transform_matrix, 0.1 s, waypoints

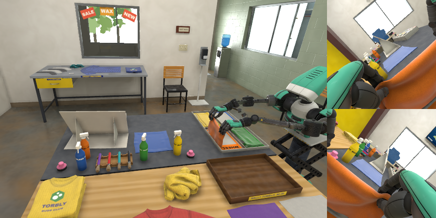R 815 -114 133, 52 2 -85, 85 7 52, 0, tips 13 45 122, 21 57 126, 3 57 125, -13 50 122, -27 52 110. L 833 72 131, 49 -11 -86, -83 23 -51, 0, tips 20 -46 122, 21 -61 127, 5 -54 125, -13 -49 121, -28 -51 109. Base. Camera 1515 1087 806, -22 -88 -41, -97 23 4
right matrix: -0.074 0.851 0.521 0.815 0.997 0.072 0.024 -0.114 -0.017 0.521 -0.853 0.133; gripper: 0.000; thumb: 0.013 0.045 0.122; index: 0.021 0.057 0.126; middle: 0.003 0.057 0.125; ring: -0.013 0.050 0.122; little: -0.027 0.052 0.110
left matrix: -0.256 -0.832 0.493 0.833 -0.966 0.231 -0.114 0.072 -0.019 -0.505 -0.863 0.131; gripper: 0.000; thumb: 0.020 -0.046 0.122; index: 0.021 -0.061 0.127; middle: 0.005 -0.054 0.125; ring: -0.013 -0.049 0.121; little: -0.028 -0.051 0.109
base: 0.000 0.000 0.000

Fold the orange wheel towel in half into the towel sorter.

right matrix: -0.078 0.849 0.523 0.820 0.997 0.076 0.025 -0.115 -0.018 0.523 -0.852 0.128; thumb: 0.021 0.079 0.100; index: 0.020 0.033 0.114; middle: 0.005 0.045 0.119; little: -0.027 0.053 0.110
left matrix: -0.251 -0.831 0.497 0.841 -0.968 0.225 -0.111 0.073 -0.019 -0.509 -0.861 0.127; thumb: 0.021 -0.079 0.101; index: 0.019 -0.033 0.114; middle: 0.005 -0.043 0.119; ring: -0.013 -0.050 0.121; little: -0.028 -0.052 0.109
base: 0.000 0.001 0.000
